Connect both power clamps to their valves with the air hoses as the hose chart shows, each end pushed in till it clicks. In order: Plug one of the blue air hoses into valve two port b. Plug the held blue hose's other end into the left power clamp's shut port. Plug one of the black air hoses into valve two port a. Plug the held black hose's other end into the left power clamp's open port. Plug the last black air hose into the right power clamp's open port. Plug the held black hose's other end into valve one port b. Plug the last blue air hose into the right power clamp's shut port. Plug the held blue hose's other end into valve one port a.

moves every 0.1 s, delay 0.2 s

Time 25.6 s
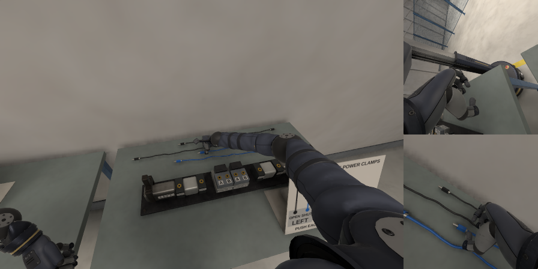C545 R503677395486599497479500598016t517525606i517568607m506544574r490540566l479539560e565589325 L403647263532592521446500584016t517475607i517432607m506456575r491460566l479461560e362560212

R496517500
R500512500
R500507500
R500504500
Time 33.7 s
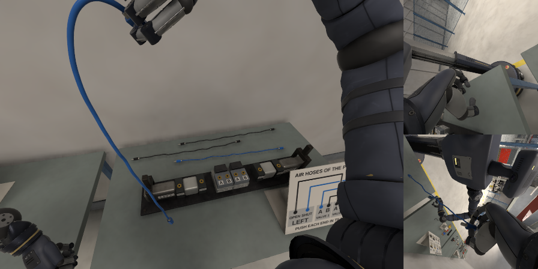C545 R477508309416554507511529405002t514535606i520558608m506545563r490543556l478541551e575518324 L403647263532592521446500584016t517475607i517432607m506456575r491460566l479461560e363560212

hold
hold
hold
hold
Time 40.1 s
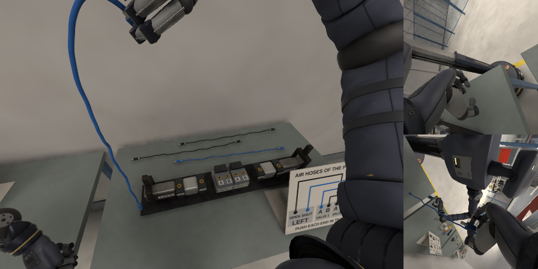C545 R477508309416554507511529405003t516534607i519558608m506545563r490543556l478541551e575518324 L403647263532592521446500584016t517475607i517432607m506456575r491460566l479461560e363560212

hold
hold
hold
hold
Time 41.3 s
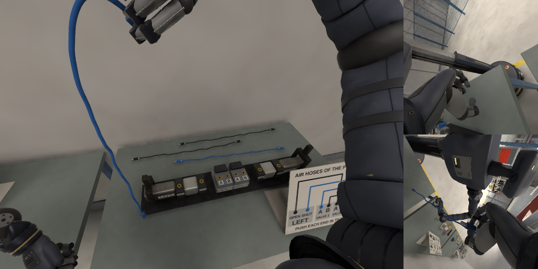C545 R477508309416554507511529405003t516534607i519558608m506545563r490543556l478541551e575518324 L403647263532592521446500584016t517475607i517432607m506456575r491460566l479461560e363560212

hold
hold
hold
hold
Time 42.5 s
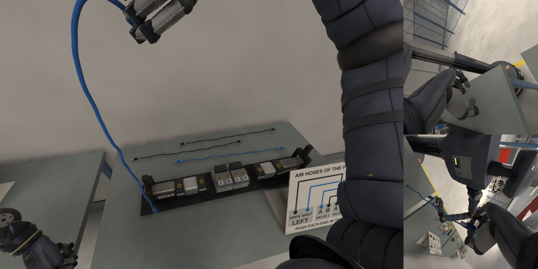C545 R477508309416554507511529405003t516534607i519558608m506545563r490543556l478541551e575518324 L403647263532592521446500584016t517475607i517432607m506456575r491460566l479461560e363560212

Re481522514
Re479521512
Re478521511
Re475521510
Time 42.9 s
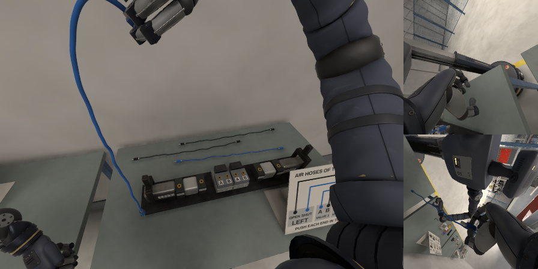C545 R477508309416554507511529405003t516534607i519558608m506545563r490543556l478541551e568527329 L403648262532592521446500584016t517475607i517432607m506456575r491460566l479461560e363560212

Re474519508
R500500499e473519506
R494508494500499499500e477515504
R485519487500497496500e481514503
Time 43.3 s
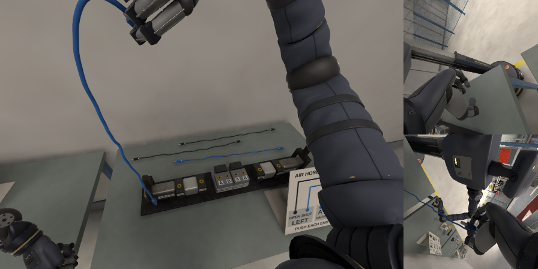C545 R477508309416554507511529405003t516534607i519558608m506545563r490543556l478541551e557536333 L403648263532592521446500584016t517475607i517432607m506456575r491460566l479461560e362560212

R478527480499495495500
R475531476498494494500
R474534475497494494500 L501500500
R474534475497495494500
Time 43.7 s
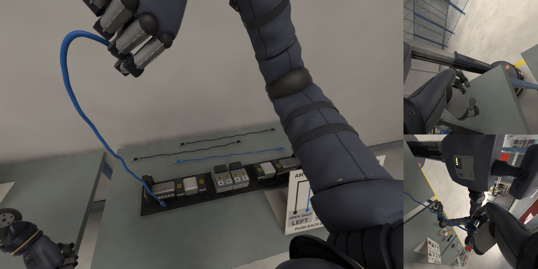C545 R468521300420561500520526406003t516534607i519558608m506545563r490543556l478541551e548542334 L403648263532592521446500584016t517475607i517432607m506456575r491460566l479461560e363560212

R477534477498495495500
R481533479498495495500
R488532484498495496500
R496531490498496497500
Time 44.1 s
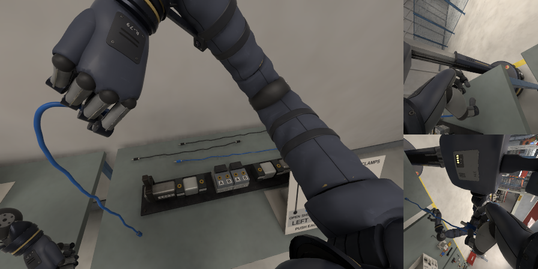C545 R459535291425566493528521406003t516534607i519558608m506545563r490543556l478541551e539548333 L403648263532592521446500584016t517475607i517432607m506456575r491460566l479461560e363560212

R507529498498498497500 L501500500
R518528506499499498500
R529528514e528528501
R538528519500500500500
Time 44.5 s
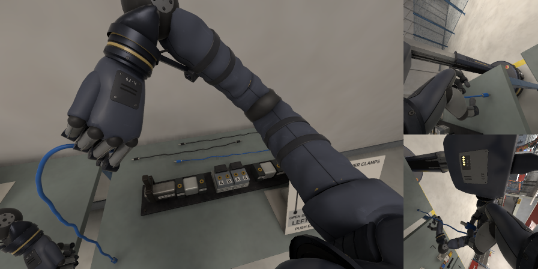C545 R461548289429569488533518407003t517533607i519558608m506545563r490543556l478541551e542557334 L403648263532592521446500584016t517475607i517432607m506456575r491460566l479461560e363560212

R543529523501502501500 L501500500500501500500
R546531526502504503500 L501500500
R548532527503506505500 L502500500
R549534527503508507500
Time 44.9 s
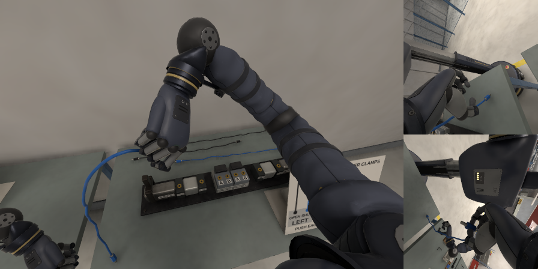C545 R481563301426566493528521406003t517533607i519558608m506545563r490543556l478541551e564571331 L403648263532592520447500585016t517475607i517432607m506456575r491460566l479461560e363560212

R548536527504511508500 L504501501499500501500
R546537527505514509500 L508504503497501502500
R542536526505516510500e569517444 L511506505496501503500
R538535524505518510500e562508440 L513507506496501503500
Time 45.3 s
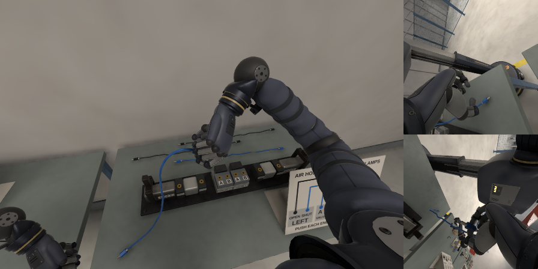C545 R499576312418557508510528405003t517533607i519558608m506545563r490543556l478541551e595583315 L405649263531593518447501585016t517475607i517432607m506456575r491460566l479461560e362561215

R533533522505518509500 L514508507497502504500
R527531520505518507500 L513508506497502505500
R523529519505517506500 L513508506496501504500
R520528518505517505500 L514508507496501504500e502507522
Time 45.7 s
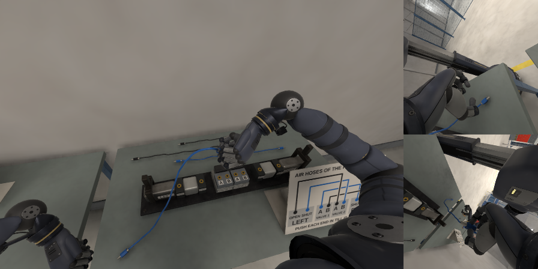C545 R515591324418543537477535409003t517533607i519558608m506545563r490543556l478541551e619582290 L411652266525596512450503586016t517475607i517432607m506456575r491460566l479461560e362565222

R517527515505518504500 L515508507496501505500
R515527512505518503500e515480472 L516508507497501505500
R514527511504518503500e508503471 L517509507496501505500
R515531510503523504500e503519465 L520511508496502507500
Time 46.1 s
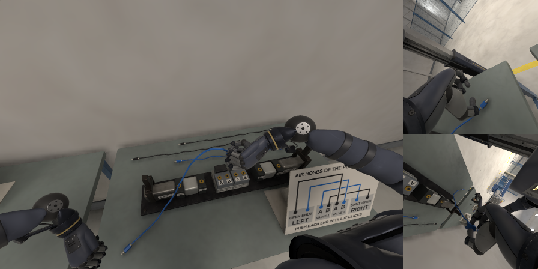C545 R522601331427535558455539420003t517533607i519557608m506545563r490543556l478541551e629572275 L417656269519598507450504587016t517475607i517432607m506456575r491460566l479461560e364569232

R516534509503527505500e501522461 L524512509495502509500
R519534507503528506500e498522459 L526512509496502509500
R520534504502527508500 L526512509496501509500
R523533502502526510500 L525511507497501509500
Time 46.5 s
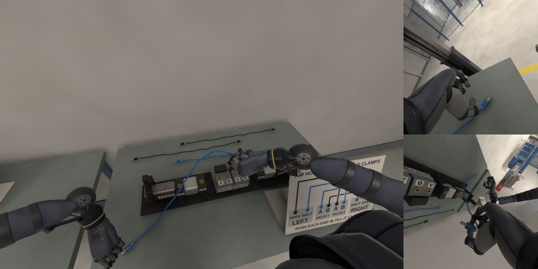C545 R530615336451527583427538444003t517533607i519557608m506545563r490543556l478541551e630581259 L427661272507600499452504588016t517475607i517432607m506456575r491460566l479461560e369576246

R524532501502525511500e481533446 L523510506497501509500
R525530500503524512500e482522456 L520509505498501508500
R525528500504522513500 L518508505498501507500
R524527501505521512500 L514506504499501506500
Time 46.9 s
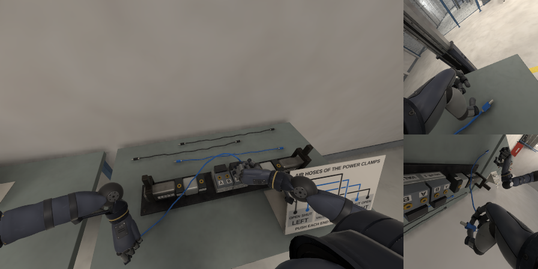C545 R542628338482518597406526477003t517533607i519557608m506545563r490543556l478541551e623593239 L436666275494600495453502588016t517475607i517432607m506456575r491460566l479461560e377582259

R521524502505518509500 L511505503500501504500
R511513501504511506500 L506502502500500502500
hold
L499500499
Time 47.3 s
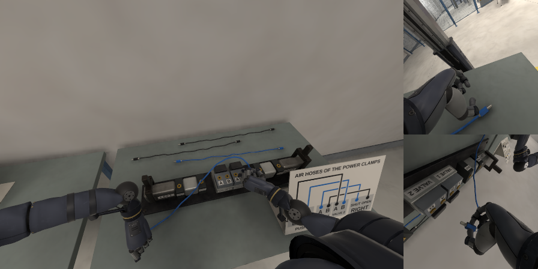C545 R550638338504510599401513503003t516533607i519557608m506545563r490543556l478541551e622594237 L440668276487599493454500589016t517475607i517432607m506456575r491460566l479461560e381584264

hold
L500500500
hold
R501500501
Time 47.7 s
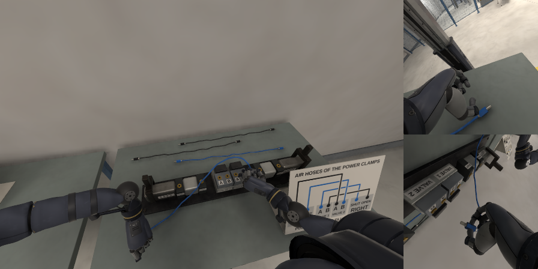C545 R551637338504510599401512503003t516533607i519557608m506545563r490543556l478541551e622594237 L441668276487599494454500589016t517475607i517432607m506456575r491460566l479461560e382584264

hold
hold
hold
hold
Rt502516491i503484489
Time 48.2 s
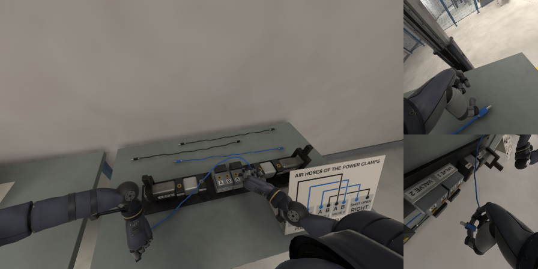C545 R551637338504510599401512503003t516533607i519557608m506545563r490543556l478541551e622594238 L441668276487599494454500589016t517475607i517432607m506456575r491460566l479461560e382584264

R500500500
hold
hold
L498507505500498500500
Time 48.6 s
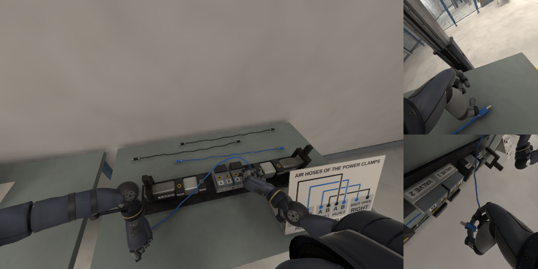C545 R551638338504510599401512503003t516533607i518558608m506545563r490543556l478541551e622594238 L441668276487599494454500589016t517475607i517432607m506456575r491460566l479461560e382584264

L497514510500495500500
L496520514500493500500
L494524517500492500500
L494525516500492499500
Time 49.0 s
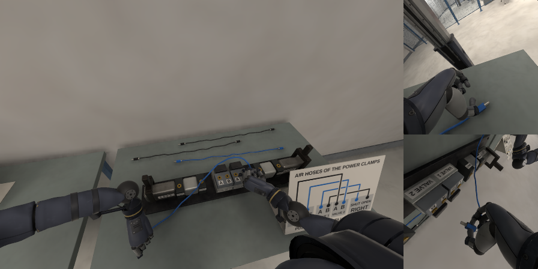C545 R551638338504510599401512503003t516533607i518558608m506545563r490543556l478541551e622594238 L439673280488599492448500586016t517475607i517432607m506456575r491460566l479461560e383587265

L496524512500494499500
L498520507501497500500
L500516503
L500511501
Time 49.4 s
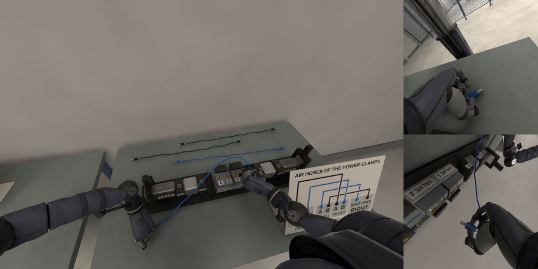C545 R551638338504510599401512503003t516533607i518558608m506545563r490543556l478541551e622594238 L438683285489599491441501581016t517475607i517432607m506456575r491460566l479461560e387592266

L500506500500500500500
hold
hold
Lt500496500i500504500
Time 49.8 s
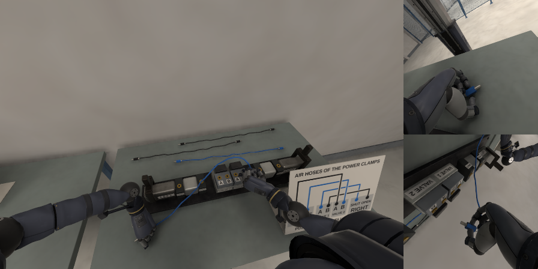C545 R551638338504510599401512503003t516533607i518558608m506545563r490543556l478541551e622594238 L438686286489599492441500580016t517475606i517432607m506456575r491460566l479461560e388593266

Lt500495500
Li500505500
Li500505500
hold
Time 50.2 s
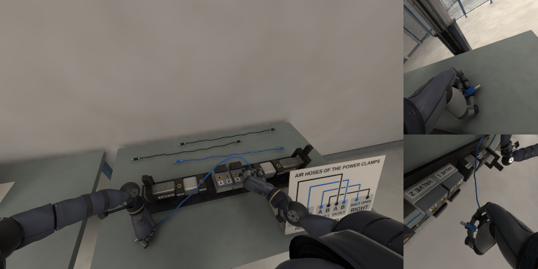C545 R551638338504510599401512503003t516533607i518558608m506545563r490543556l478541551e622594238 L438686286489599492441500580009t517471606i518436608m506457574r491460566l479461560e388593266

Lt500498500i500505500
Lt500497500i500505500
hold
Lt500501500i500501500l500500499
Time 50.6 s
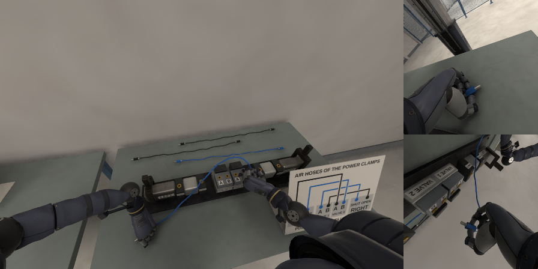C545 R551638338504510599401512503003t516533607i518558608m506545563r490543556l478541551e622594238 L438686286489599492441500580005t517469606i518441608m506457574r491460566l479461560e388593266

Lt500499499i500502499m500500498r500500499l500500498
Lt501497499i501503498m500500497r500500497l501500497
L499501500m500500497
L499501500t500497499i500504499m500500497r500500497l501499497
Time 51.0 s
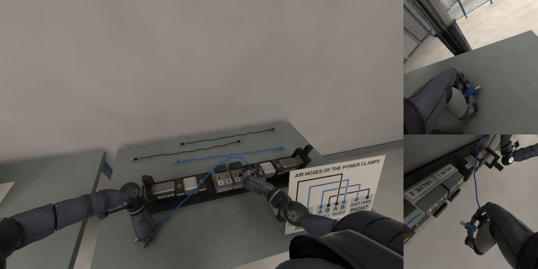C545 R551638338504510599401512503003t516533607i518558608m506545563r490543556l478541551e622594238 L438686286489599491441500581003t518468606i519442607m506456572r491460564l479461558e388594266

Li500504499m500500497r500500497
Lm500500497l500500498
Lm500500497r500500497l500500498
hold
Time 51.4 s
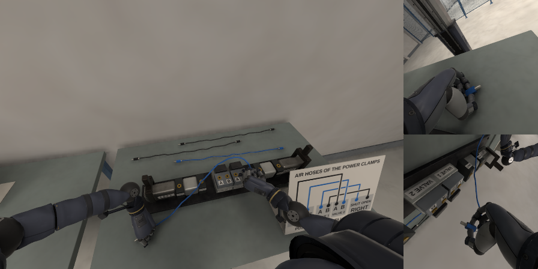C545 R551638338504510599401512503003t516533607i518558608m506545563r490543556l478541551e622594238 L438686286489599491441500581003t518467606i518442607m506456569r491460561l479460555e388594266

Lm500500497r499499498l500499498
hold
hold
Lm500499499r500499499l500499499
hold
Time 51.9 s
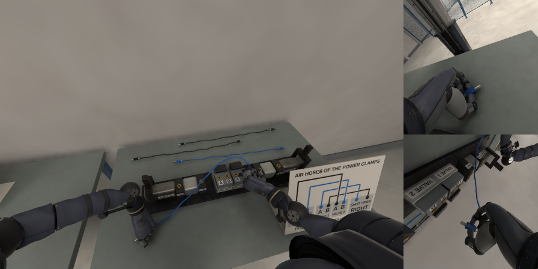C545 R551638338504510599401512503003t516533607i518558608m506545563r490543556l478541551e622594238 L438686286489599491441501581003t518467606i518442607m506456565r490459558l478459552e388594266

hold
Lr500499499
hold
hold
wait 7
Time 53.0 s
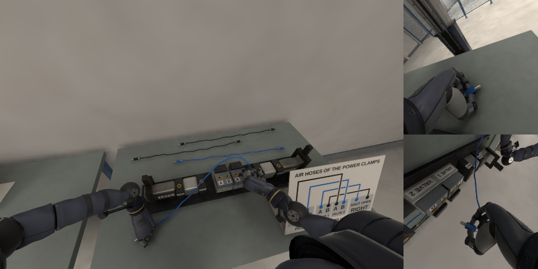C545 R551638338504510599401512503003t516533607i518558608m506545563r490543556l478541551e622594238 L438686286489599491441501581003t518467606i518442607m506455564r490458557l478459552e388594266

hold
Rt501516491
hold
hold
hold
